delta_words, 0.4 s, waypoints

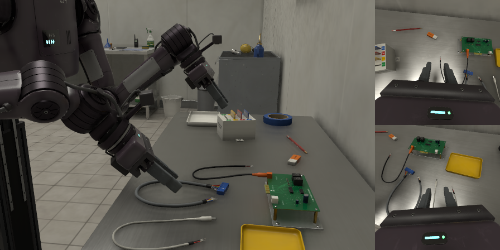R -29 281 593, 70 70 14, 21 -1 -98, 32. L 97 201 921, 60 79 -9, -14 0 -99, 32. Camera 1201, 0 28 96, 100 0 0

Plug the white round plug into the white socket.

R right 51 down 50 away 21 cw 9 tipleft 10 L left 1 away 1 tipaway 0
